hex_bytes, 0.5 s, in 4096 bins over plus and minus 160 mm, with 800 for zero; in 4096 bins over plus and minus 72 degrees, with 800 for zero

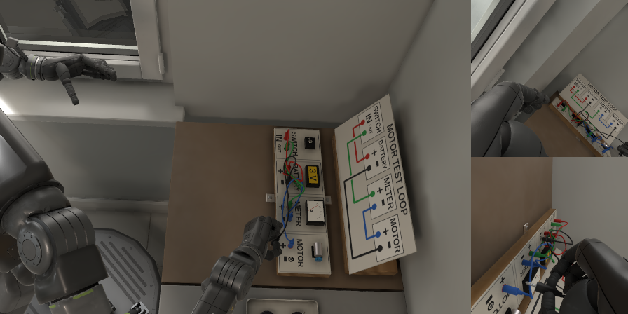R 164 1095 422, 76 63 17, -22 -1 98, 1, tips 17 34 106, 19 55 108, 7 45 62, -10 43 56, -22 42 51. L -297 1012 783, 72 15 -67, -69 6 -72, 96, tips 15 12 123, 21 -106 124, 4 -106 125, -13 -107 122, -28 -104 102. Base. Camera 1202, 5 86 50, 100 -6 0

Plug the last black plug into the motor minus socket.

88D6EDA9E7817457ADFF47FF80C7F58008008008008008008008008008008008007FE7F7806800800800000800800800800800800800800800800800800800800800800800800
